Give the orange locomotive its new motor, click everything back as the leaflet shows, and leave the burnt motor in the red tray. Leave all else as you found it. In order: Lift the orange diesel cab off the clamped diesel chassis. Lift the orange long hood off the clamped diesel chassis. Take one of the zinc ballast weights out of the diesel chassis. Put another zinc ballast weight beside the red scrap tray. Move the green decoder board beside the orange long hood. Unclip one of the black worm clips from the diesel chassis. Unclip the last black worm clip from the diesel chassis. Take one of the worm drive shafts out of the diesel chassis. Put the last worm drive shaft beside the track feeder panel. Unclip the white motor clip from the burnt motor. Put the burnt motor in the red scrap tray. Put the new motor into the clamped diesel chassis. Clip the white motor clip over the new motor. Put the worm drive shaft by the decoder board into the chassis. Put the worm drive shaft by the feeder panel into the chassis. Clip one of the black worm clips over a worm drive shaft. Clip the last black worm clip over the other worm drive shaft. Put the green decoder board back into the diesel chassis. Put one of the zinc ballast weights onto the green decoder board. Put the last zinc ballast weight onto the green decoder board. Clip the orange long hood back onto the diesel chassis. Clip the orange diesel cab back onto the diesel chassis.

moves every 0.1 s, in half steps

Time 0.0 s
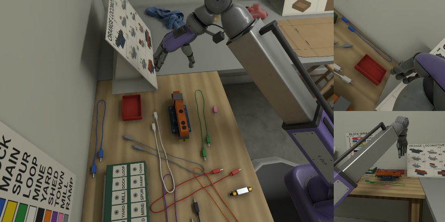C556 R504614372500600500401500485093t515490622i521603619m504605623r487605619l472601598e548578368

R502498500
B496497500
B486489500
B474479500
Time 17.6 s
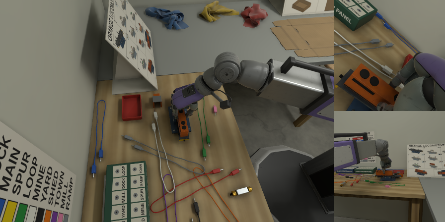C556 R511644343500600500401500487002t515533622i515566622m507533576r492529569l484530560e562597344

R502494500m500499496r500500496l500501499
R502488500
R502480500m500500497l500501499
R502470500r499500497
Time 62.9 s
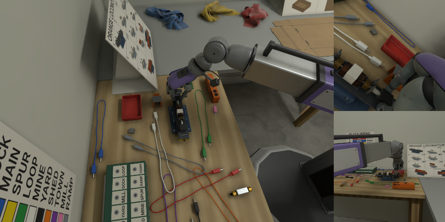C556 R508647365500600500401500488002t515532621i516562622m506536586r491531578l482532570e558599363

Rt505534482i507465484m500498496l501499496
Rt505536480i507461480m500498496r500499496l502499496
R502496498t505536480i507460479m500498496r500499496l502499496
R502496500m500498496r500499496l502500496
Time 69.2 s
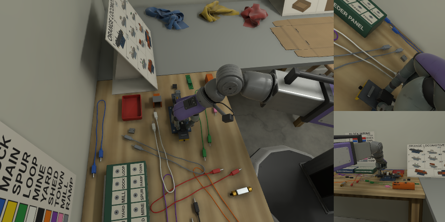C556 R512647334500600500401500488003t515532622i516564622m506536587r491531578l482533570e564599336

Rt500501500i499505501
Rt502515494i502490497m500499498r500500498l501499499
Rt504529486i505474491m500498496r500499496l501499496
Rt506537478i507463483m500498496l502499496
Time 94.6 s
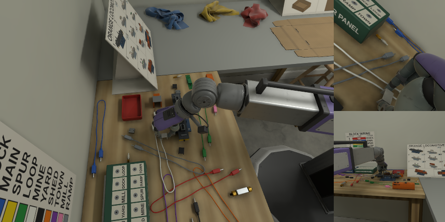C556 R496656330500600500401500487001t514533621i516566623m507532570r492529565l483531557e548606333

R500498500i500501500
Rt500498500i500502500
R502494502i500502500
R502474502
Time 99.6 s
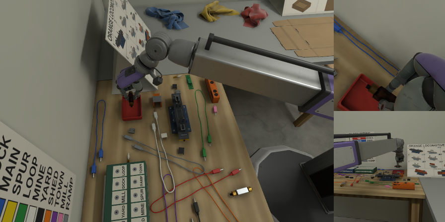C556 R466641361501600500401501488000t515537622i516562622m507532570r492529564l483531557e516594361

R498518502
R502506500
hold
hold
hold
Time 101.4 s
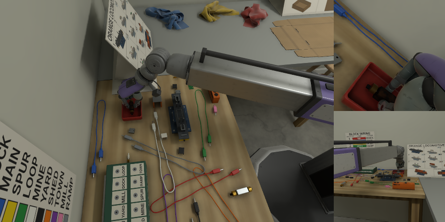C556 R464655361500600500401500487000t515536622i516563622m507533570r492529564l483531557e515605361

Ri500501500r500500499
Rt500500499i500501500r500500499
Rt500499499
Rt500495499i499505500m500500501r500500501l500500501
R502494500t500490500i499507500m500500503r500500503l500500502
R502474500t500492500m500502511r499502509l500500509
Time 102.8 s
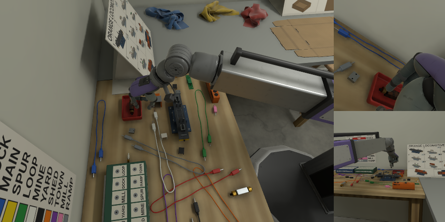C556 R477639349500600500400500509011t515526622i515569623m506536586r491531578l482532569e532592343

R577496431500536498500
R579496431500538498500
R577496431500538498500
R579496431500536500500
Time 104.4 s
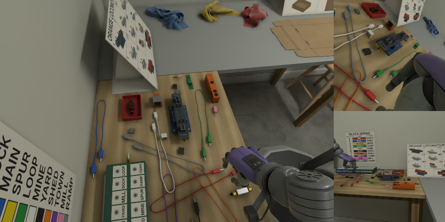C556 R542637292499600501460499592012t515526622i515569623m506536586r491532579l482532570e581592275

R573502436498536498500
R554524451498526496500
R532548471500516496500
R515552487
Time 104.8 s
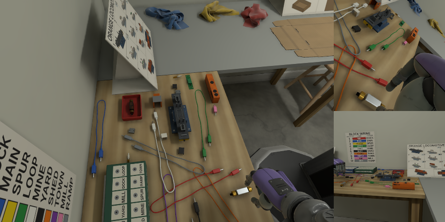C556 R555640280499600501481499598012t515526622i515569623m506536586r491532579l482532570e587596264

R506544496
R500524500498500498500
hold
hold
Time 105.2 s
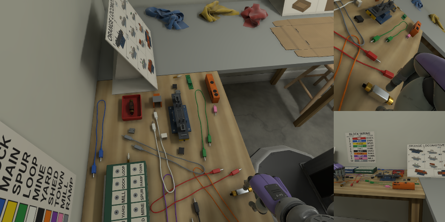C556 R556648279500600500483499598012t515526622i515569623m506536586r491532579l482532570e587601264

hold
hold
hold
R502498504
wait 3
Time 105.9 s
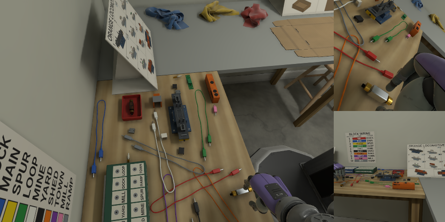C556 R556648279500600500483500598012t515526622i515569623m506536586r491532579l482532570e587600264

R495514514500498500500
R492530525
R494536523500498500500
R499530512
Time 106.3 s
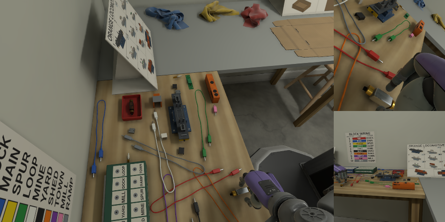C556 R555653283500600500481500598012t515526622i515569623m506536586r491532579l482532570e586604267

R500518504
hold
hold
hold
Rt500504500i500499500
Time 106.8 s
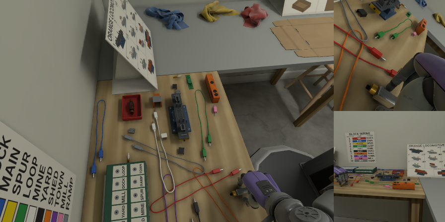C556 R555656283500600500481500598012t515526622i515569623m506536586r491532579l482532570e586607267

Rt500506500i500498500
Ri500497500
Rt500505500
Rt500505500i500497500
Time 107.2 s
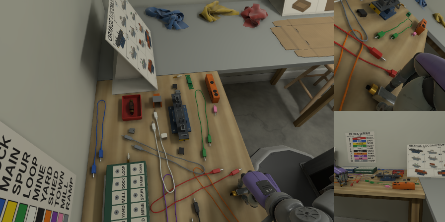C556 R555655283500600500481500598004t515532622i515567623m506536586r491532579l482532570e586606267

Rt500505500i500496500
Rt500504500i501495500
Ri501495499
Rt501504498r500500499
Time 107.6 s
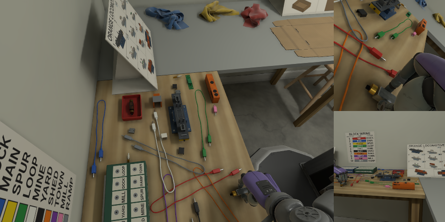C556 R555655283500600500481500598000t515535623i516563622m506537586r491532579l482532570e586606267

Rt501510495i501491498m500499497r500499496l501500498
Rt502516493i502486497m500498496l501499496
Rm500498496r500499496l502499496
R500486504t501513495i502485496m500498496r500499496l502499496
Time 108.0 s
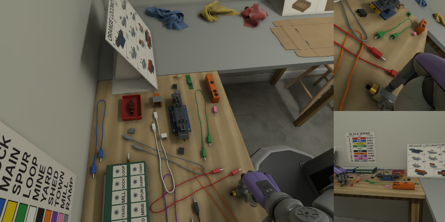C556 R555656283500600500481500598000t515537621i516563622m506535583r491531575l483531567e586607267

R498464504m500498496r500499496l502500496
R493454515500492500500m500499496r500499496l501499496
R481462532500480500500m500499496r500499496l501499496
R472472548500472500500m500499496r500499496l500499496
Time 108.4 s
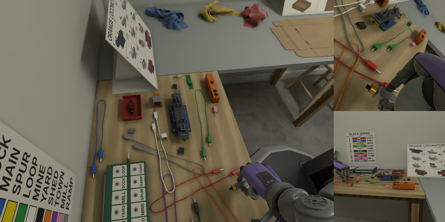C556 R552647287500600500472500596000t515537621i516563622m506533578r492529571l484530561e586600270

R465480557500466500500t502514495m500499496r500499496
R463482561500462500500m500499496r500499496
R461484561500462502500m500499496r500500496l500501499
R461484559500464502500
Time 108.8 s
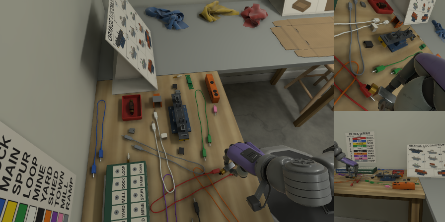C556 R544644299501600500448500586000t515537622i516563622m507532573r492529567l483530558e585597283

R461484561500462502500m500500497r500500496l500501499
R461484561500462502500
R463486561500464502500
R461486561500464502500
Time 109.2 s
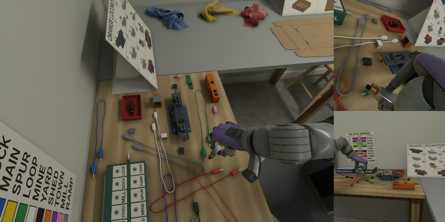C556 R535641312501600500427500569000t515537622i516563622m507532571r492528565l483531556e583595297

R461484561500462502500
R461484561500462502500
R463484561500464502500
R463484559500464502500
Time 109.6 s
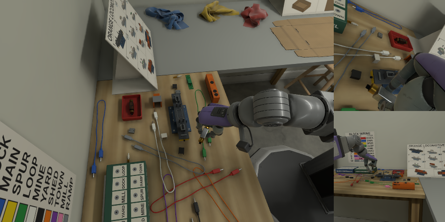C556 R527638324500600500411500546000t515537622i516563622m507532571r492528565l483531556e579593312

R461484559500462502500
R461484559500464502500
R463484561500464500500
R463484561498464500500
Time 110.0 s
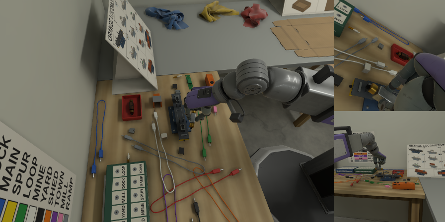C556 R519635337501600500402501521000t515537622i516562622m507532571r492528565l483531556e572590328

R463484559498464502500
R463488557500464502500
R466496553500466502500
R475510538500476500500
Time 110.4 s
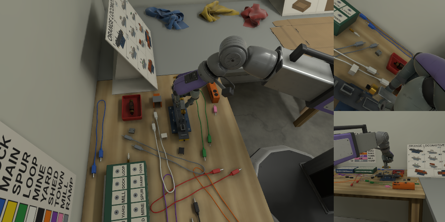C556 R511634348500600500400500496000t515537622i516562622m507532571r492528565l483531556e563588345

R490526519500488500500
R499528506
R502514502
hold
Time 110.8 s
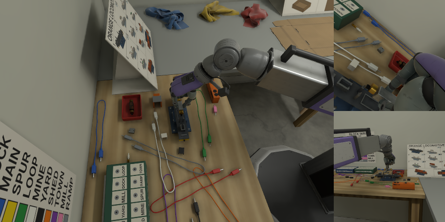C556 R510638350500600500400500493000t515537622i516562622m507532571r492528565l483531556e561592348

hold
hold
hold
hold
R502498498
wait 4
R502500500500498500500
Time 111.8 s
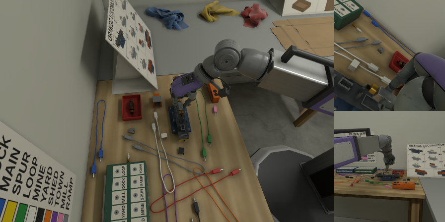C556 R510638349500600500400500493000t515537622i516562622m507532571r492528565l483531556e561592348

R502506500
R502512500
R502520500
R502526500
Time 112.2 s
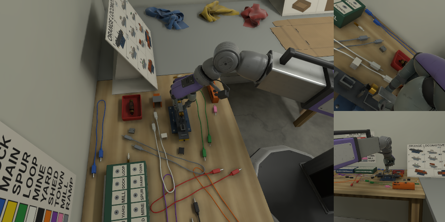C556 R510641349500600500400500492000t515537622i516562622m507532571r492528565l483531556e562594348

R502528500
R502524500
R502520500
R500516502
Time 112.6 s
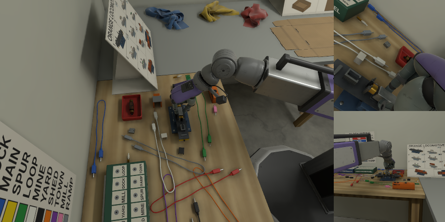C556 R510647349500600500400500492000t515537622i516562622m507532571r492528565l483531556e562599348

hold
hold
Rt501510496i502490497m500500499
Rt500503499i500496499r500500499
R500502500t500499500i500501500m500500501r499500500
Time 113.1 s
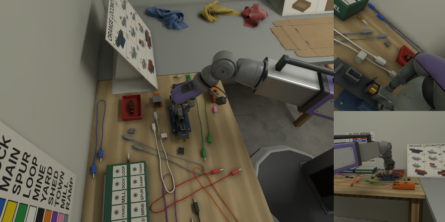C556 R510647349500600500400500492000t515536622i516563622m507532570r492528565l483531556e562600348

Rm500500501r499500500
R502500500i500501500r500500499
Rt500499500i500501500r501500500
Rt500497500i500503500
R500494500t500491500i500508501m500501503r500500503l500500504
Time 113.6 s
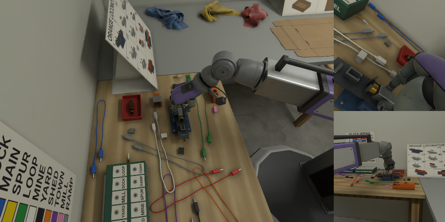C556 R510648349500600500400500492000t515534622i516565622m507532571r492528565l483531557e562600348

R500478500t500490500i499509501m500502506r499501505l500500505
R500460498m500501506r499501505l499501510
R490452479i500502500m500500508l500500505
R476458456i500499500m500501507r500501503l500500503
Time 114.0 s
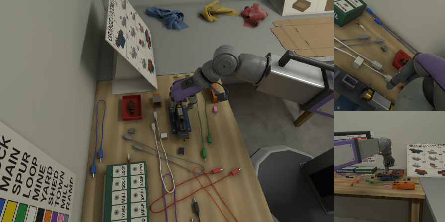C556 R510641348500600500400500492014t515524622i515574623m507533578r492529572l482531564e561594347

R462476435500502500500i500498500m500501506r500501503l500501502
R457498423i500498500r500501503
R462522429m499501503r500501503l500501502
R474538448r500501503l500501502
